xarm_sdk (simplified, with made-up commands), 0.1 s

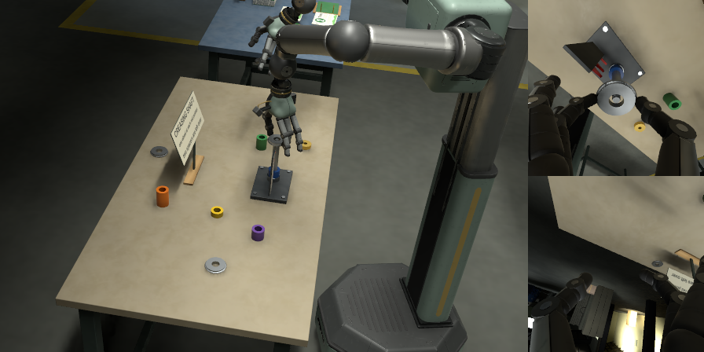R 549 -340 1116, 59 -13 -80, -17 95 -27, 64, tips 0 -42 145, 23 102 130, 0 40 147, -23 102 130. L 516 30 1018, -2 -1 -100, 49 -87 0, 50, tips 0 35 145, 23 -78 144, 0 -32 146, -23 -78 144. Base. Camera 814 1660 2065, -13 -80 -58, -99 11 7
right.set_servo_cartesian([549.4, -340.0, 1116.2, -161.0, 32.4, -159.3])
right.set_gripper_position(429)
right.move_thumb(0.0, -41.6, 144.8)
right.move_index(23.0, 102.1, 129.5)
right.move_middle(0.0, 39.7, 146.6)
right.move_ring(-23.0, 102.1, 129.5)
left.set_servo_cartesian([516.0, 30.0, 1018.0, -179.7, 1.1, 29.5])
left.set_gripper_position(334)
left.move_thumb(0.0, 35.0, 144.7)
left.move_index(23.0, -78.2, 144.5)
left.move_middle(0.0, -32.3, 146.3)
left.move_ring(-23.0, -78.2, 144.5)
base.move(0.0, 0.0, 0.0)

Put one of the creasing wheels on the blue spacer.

right.set_servo_cartesian([549.8, -339.9, 1115.9, -161.0, 32.3, -159.3])
right.set_gripper_position(428)
right.move_thumb(0.0, -42.1, 145.2)
right.move_index(23.0, 101.8, 129.5)
right.move_middle(0.0, 39.6, 146.4)
right.move_ring(-23.0, 101.8, 129.5)
left.set_servo_cartesian([515.5, 29.8, 990.2, -179.8, 0.4, 29.5])
left.set_gripper_position(233)
left.move_thumb(0.0, 20.7, 142.0)
left.move_index(23.0, -78.3, 144.4)
left.move_middle(0.0, -10.3, 140.3)
left.move_ring(-23.0, -78.3, 144.4)
base.move(0.1, 0.1, 0.0)
